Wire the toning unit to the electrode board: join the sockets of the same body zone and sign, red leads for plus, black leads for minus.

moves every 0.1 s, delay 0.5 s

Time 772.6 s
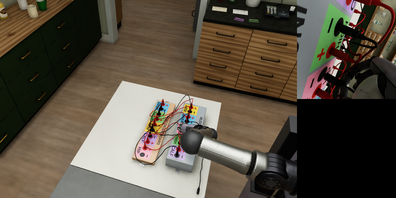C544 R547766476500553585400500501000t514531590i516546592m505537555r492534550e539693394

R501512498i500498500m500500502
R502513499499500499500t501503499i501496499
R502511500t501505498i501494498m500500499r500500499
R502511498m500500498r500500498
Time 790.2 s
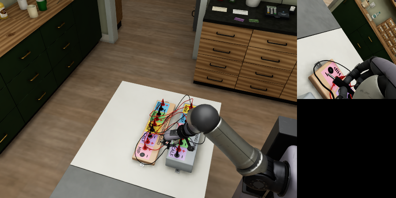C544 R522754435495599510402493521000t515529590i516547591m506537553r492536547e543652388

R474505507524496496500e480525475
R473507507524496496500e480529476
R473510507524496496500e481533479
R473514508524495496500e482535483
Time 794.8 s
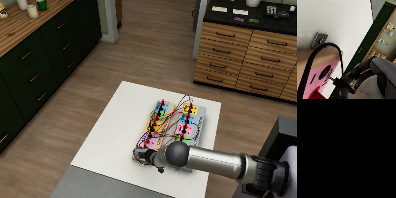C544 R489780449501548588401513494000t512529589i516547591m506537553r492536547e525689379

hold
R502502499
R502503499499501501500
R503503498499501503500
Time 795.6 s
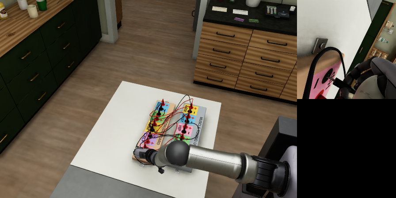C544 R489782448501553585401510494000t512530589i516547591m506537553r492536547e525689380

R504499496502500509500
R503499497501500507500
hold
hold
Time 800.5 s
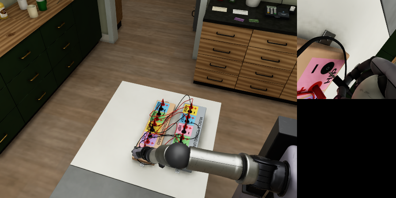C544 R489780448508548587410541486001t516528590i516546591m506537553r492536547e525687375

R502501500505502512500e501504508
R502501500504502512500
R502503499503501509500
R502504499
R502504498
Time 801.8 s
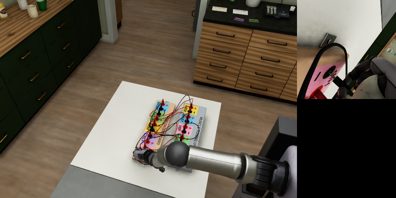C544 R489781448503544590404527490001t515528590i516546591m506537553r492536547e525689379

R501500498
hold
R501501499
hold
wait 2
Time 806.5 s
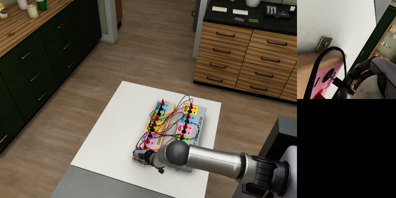C544 R489782448501547588402517492001t514529590i516546591m506537553r492536547e525690380

R504500497498500508500
R505500496497500510500
R506500495497500512500
R506500495497500512500
R505500496497500509500
hold
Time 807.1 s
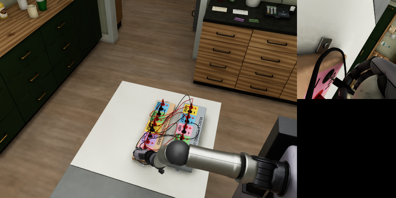C544 R489782448501548588401515492001t513529590i516546591m506537553r492536547e525690380

hold
hold
hold
hold
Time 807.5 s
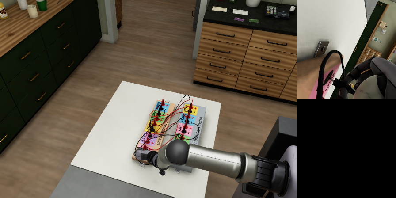C544 R490782447495551586400503492001t513529590i516547591m506537553r492536547e525690381

hold
R502501498500500504500t503518489i504481485
R502502498500500507500t505522485i506478480
R503504499499500509500t505523485
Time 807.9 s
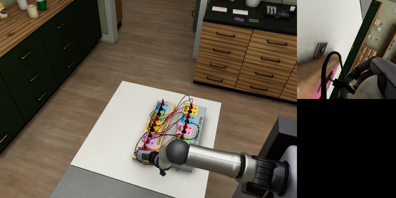C544 R490782447492552585400498492001t513529590i515547591m506537553r492536547e525691382

R503505499499499509500t505523484i506478479
R502506499
R502506499500500504500
R503505499
R504506499
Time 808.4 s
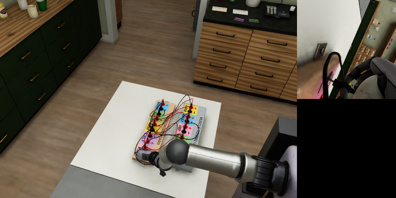C544 R490782447491551585400495492001t513529590i516547591m506537553r492536547e525691382

R504507498499500500500
R503507497
R502507497
R500507497
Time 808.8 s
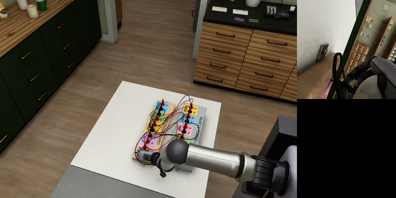C544 R490783447486551585401487492000t512529590i515547591m506537553r492536547e526694384

R500507499
R501507500
R502507499
hold
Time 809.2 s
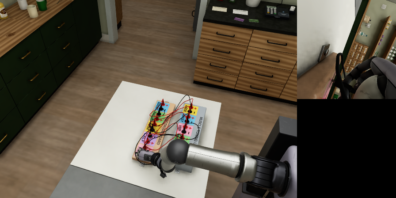C544 R491784447485550585401485492000t512530590i515547592m506537553r492536547e526695385

R503504499
hold
hold
R502501499t504512494i503487491
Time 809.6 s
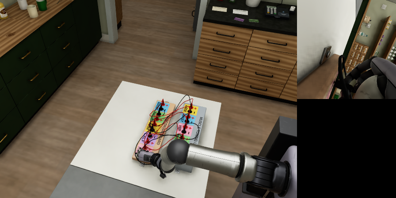C544 R490785447485551585401485492000t510530590i515547591m506537553r492536547e526696386

R501498498500500500500t500499500i500499500
R502490493t500498500i500501500
R503478488t500497500i500502500e496482482
R503460485t500497499i500503499
R503445484500499500500t501495500i499506500m500499502r500499502
R503438486497497499500t502497501m500500505r500499504
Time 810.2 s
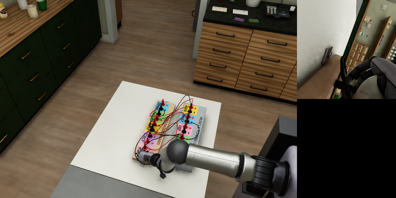C544 R490785447485551585401485492000t510530590i515547591m506537553r492536547e526696386

R502435490494493497500t503496501i499505500m500499506r500499504
R504436492490490496500t502496501i499505500m500500505r500499505e512450468
R508437492488487495500t502496500m500500504r500499504e516452474
R516442490486486494500t500495500i499506500m500500503r500499504e519455481
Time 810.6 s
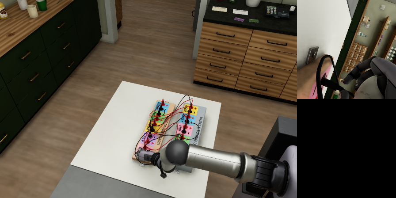C544 R491778443485551585401485492005t510526589i515550591m506537553r492536547e525691381

R525448488485485494500t500496500
R537458486485485493500t499494500i499506500
R545466484485485493500t500496500
R551474483485485494500t499493501i499506500e516477503
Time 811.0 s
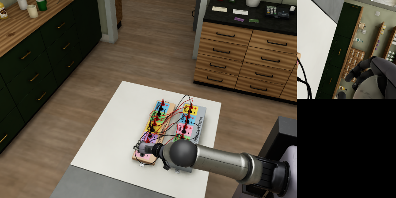C544 R491757440480558579402487484013t513521590i514557592m506536560r492535552e527674370

R552480482486486495500t500496501e511485504
R548485483489489496500t500493503i500506503e507491503
R540488484492492496500
R527492489495495498500i500503502
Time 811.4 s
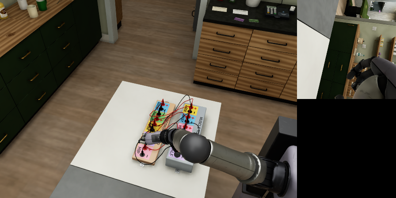C544 R499741436472571565405490470022t513515590i513564592m506536562r492534555e534660365

hold
hold
hold
hold
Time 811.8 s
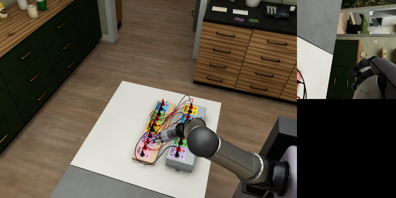C544 R515735430468580550410490458032t513509592i513570593m506536562r492534555e538653365

hold
hold
hold
R501500500
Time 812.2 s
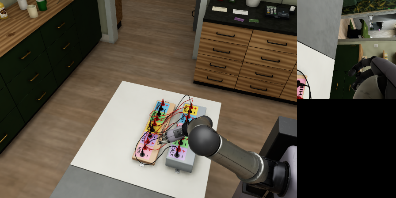C544 R520734428467582546411490455035t513507594i513572594m506536562r492534555e539652366

hold
hold
hold
hold
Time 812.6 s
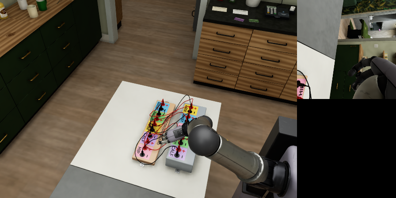C544 R520734428467582546411490455035t513507594i513572594m506536562r492534555e539652366

hold
hold
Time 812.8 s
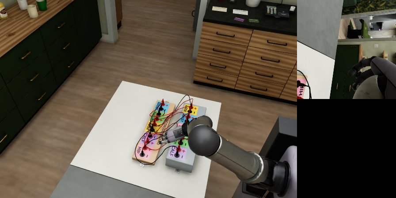C544 R520734428467582546411490455035t513507594i513572594m506536562r492534555e539652366

hold
hold
hold
hold
hold
hold
hold
hold
hold
R501499499
done
